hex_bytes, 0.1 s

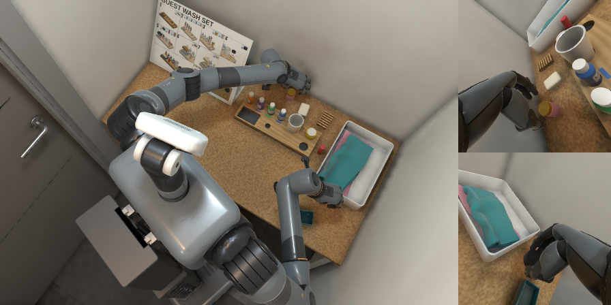R 336 1294 333, -1 100 0, 99 0 -13, 35, tips 16 20 123, 26 71 125, 6 73 125, -14 66 121. L 260 1331 789, 7 97 24, -96 0 29, 49, tips 17 -14 124, 26 -79 125, 6 -80 124, -16 -80 121. Base. Camera 1408, 0 93 36, 100 0 0

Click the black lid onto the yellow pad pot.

8DF7E07EE7F47F9763C998008008008008008008008008008008008007FC7FF8178008008007B8800800800800800800800800800800800800800800800
